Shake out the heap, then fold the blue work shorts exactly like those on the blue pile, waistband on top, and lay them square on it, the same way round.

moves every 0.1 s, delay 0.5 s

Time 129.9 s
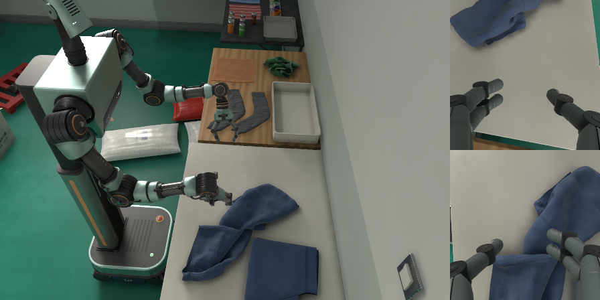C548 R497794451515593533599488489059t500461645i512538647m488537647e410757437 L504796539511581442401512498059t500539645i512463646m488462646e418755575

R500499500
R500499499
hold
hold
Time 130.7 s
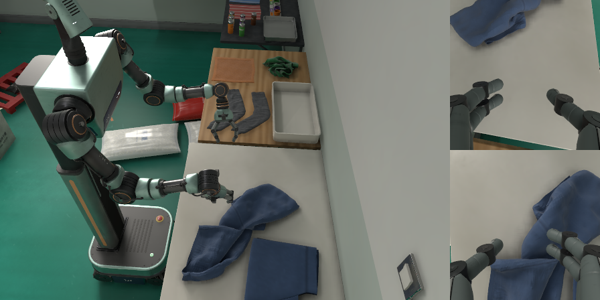C548 R498794453516593533599488489059t500461645i512538647m488537647e411757438 L504796539510581442401511498059t500539645i512463646m488462646e419755575

B536474500
B544468500
B547465500
B547465500
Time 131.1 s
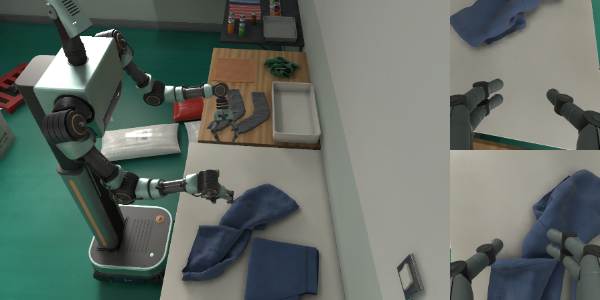C548 R498793452516593533599487489059t500461645i512538647m488537647e411757438 L504796539510581442401511498059t500539645i512463646m488462646e419755574

B542470500
B533477500
B522484500
B509493500
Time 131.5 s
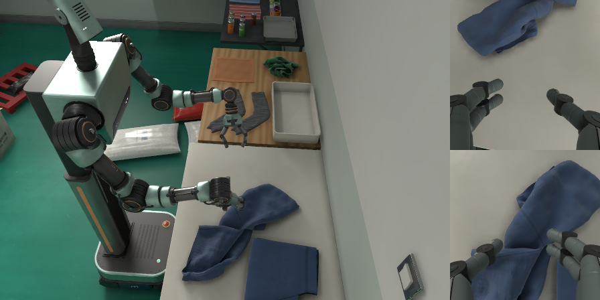C548 R511794442516593533599487489059t500461645i512538647m488537647e425757427 L518796528511581442401511498059t500539645i512463646m488462646e432755563

R496497503
hold
hold
hold
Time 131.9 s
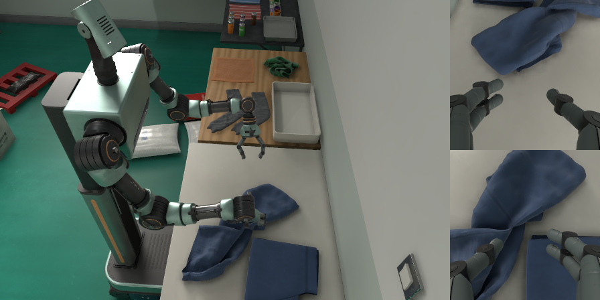C548 R529794426515593534599488489059t500461645i512538647m488537647e442757413 L536797513510581442401511498059t500539645i512463646m488462646e449755549

hold
hold
hold
hold
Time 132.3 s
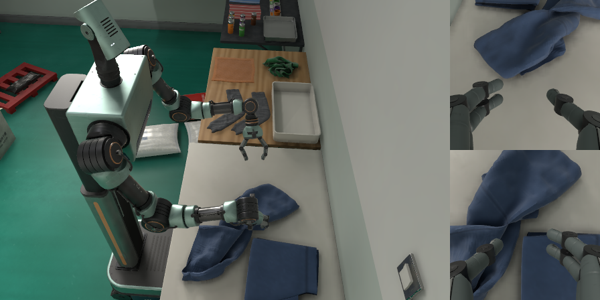C548 R530793425516593533599487489059t500461645i512538647m488537647e443757411 L537796512510581442401511498059t500539645i512463646m488462646e451756547

hold
L497499500500497501500t500497500i500503500m500503500
L496500499501495501500t500495500i500505500m500505500
L495501499501494501500
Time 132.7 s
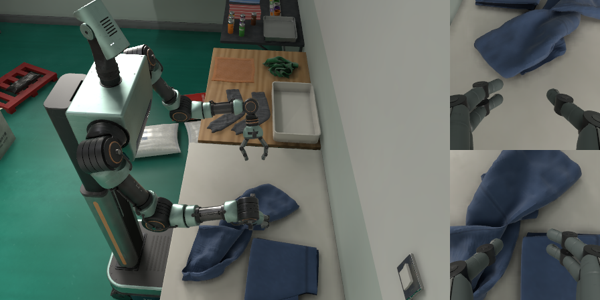C548 R531794425515593533599488489059t500461645i512538647m488537647e444757411 L538797512510581442401511498059t500539645i512463646m488462646e452755547

L494501499501493502500t500495500i500505500m500505500
L495501498501493502500t500499500i500501500m500501500
L495504497501493502500t500492498i500506499m500506499
L495505497501492502500t500498500i500502500m500503500
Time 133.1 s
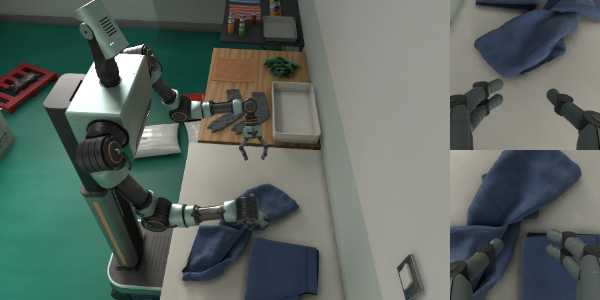C548 R531794425516593533599487489059t500461645i512538647m488537647e444757411 L537796512511581442401511496058t500538645i512463646m488462646e451756547

L495506496501491502500t500491498i500507499m500507499
L496508495501491502500t500502501i500500501m500500501
L497508494501491502500
L497510494501491502500
